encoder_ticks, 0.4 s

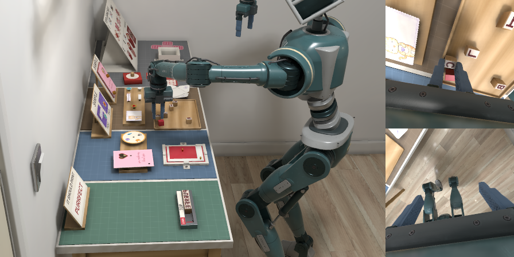R joints 122 42 -93 108 -61 100 -111, 382 -153 303, 0 0 -100, 0 -100 0, 110. L joints 96 42 -114 78 99 -71 -16, 541 287 34, 0 0 -100, -76 -66 0, 21. Torso joints 349. Base. Camera -454 1845 1069, 41 -76 -51, -87 -49 4
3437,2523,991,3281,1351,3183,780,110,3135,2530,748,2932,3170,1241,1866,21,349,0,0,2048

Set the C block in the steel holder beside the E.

3437,2522,991,3281,1351,3182,780,110,3223,2630,732,3035,3177,1191,1860,13,350,0,0,2048
